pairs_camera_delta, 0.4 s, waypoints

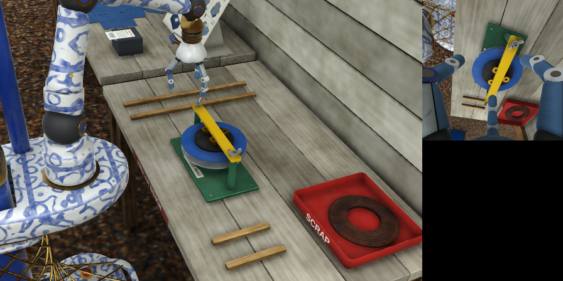R -64 -176 1536, -5 79 61, 98 -8 18, 100, tips 0 -58 147, 50 29 147, -51 29 147. Base. Camera 1063, 6 -79 -61

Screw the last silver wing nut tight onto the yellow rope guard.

position x=-6 y=-2 z=-17 rotation rx=+0.5 ry=-10.2 rz=-7.2 thumb thumb_x=+0 thumb_y=+0 thumb_z=+0 index index_x=+0 index_y=+0 index_z=+0 middle middle_x=+0 middle_y=+0 middle_z=+0 | base forward=+0 left=+0 turn_left=+0.0
